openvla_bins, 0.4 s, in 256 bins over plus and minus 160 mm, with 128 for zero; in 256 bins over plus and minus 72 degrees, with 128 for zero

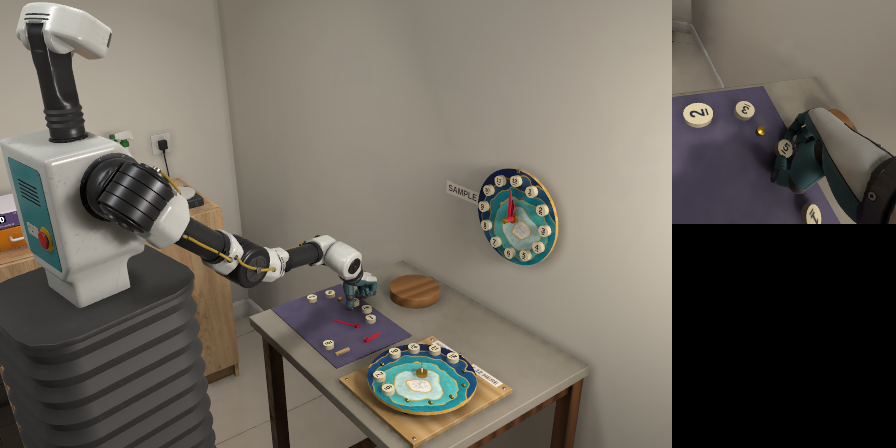R 54 224 1768, 3 91 41, 40 -39 83, 12, tips 18 27 106, 18 64 107, 7 43 72, -10 40 64, -21 40 58. Base. Camera 1729, -4 -91 -41

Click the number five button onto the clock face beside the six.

129 118 111 128 128 128 0 128 130 128 128 126 127 128 128 125 128 128 125 128 128 126 128 128 128
